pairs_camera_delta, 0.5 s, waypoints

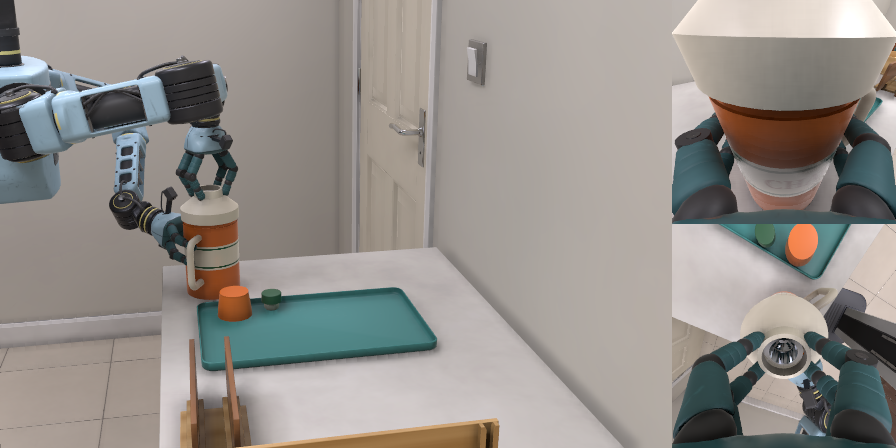R -260 -70 1630, 0 95 31, -78 20 -59, 39, tips 19 -27 130, 19 28 130, -19 28 131, -19 -27 131. L -267 45 1672, 86 35 -38, -48 27 -83, 105, tips 18 61 131, 19 -61 131, -19 -60 132, -19 60 131. Base. Camera 663, 0 -95 -31

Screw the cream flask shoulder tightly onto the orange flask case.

R: position x=+0 y=+4 z=+1 rotation rx=+0.1 ry=+64.2 rz=+21.3 grip=-15 thumb thumb_x=-1 thumb_y=+21 thumb_z=-7 index index_x=+0 index_y=-34 index_z=-15 middle middle_x=+0 middle_y=-34 middle_z=-15 ring ring_x=+0 ring_y=+34 ring_z=-15 | L: position x=+0 y=+0 z=+0 rotation rx=+0.0 ry=+0.0 rz=-0.1 grip=-15 thumb thumb_x=+0 thumb_y=-30 thumb_z=+3 index index_x=+1 index_y=+49 index_z=+0 middle middle_x=+1 middle_y=+50 middle_z=-1 ring ring_x=+1 ring_y=-48 ring_z=+0 | base forward=+0 left=+0 turn_left=+0.0
